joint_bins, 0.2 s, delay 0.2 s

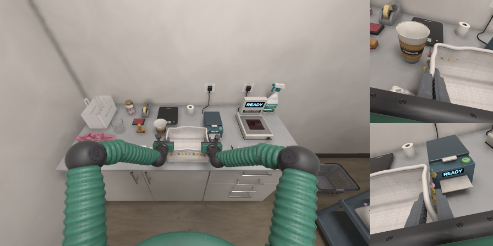R joints 29 60 44 110 21 -46 130, 690 -144 214, 86 2 -51, 2 -100 0, 18. L joints 19 57 37 108 22 -43 137, 694 112 214, 86 -4 -51, -5 -100 0, 2. Torso joints 731. Base. Head 0 45. Camera 117 -1 931, 71 0 -70, 0 -100 0

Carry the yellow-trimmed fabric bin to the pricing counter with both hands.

128 128 128 128 128 128 128 83 128 128 128 128 128 128 128 83 128 128 128 128 128 128
